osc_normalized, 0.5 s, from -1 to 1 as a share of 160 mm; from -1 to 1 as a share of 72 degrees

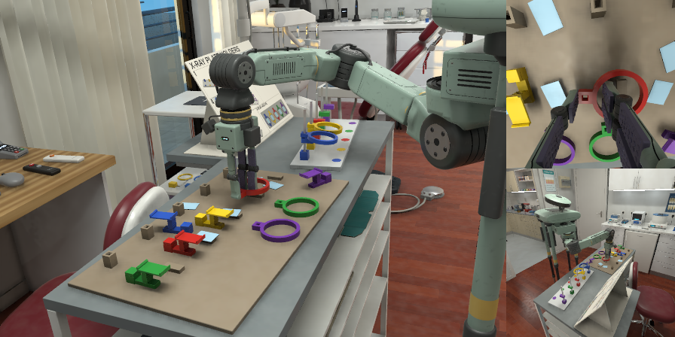R 577 250 51, 0 0 -100, 19 -98 0, 32. Base. Camera -137 894 468, 67 -64 -37, -71 -70 -7

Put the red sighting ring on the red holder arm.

[0.315, -0.411, 0.414, 0.002, -0.001, -0.166, 0.58, 0.000, 0.000, 0.000]
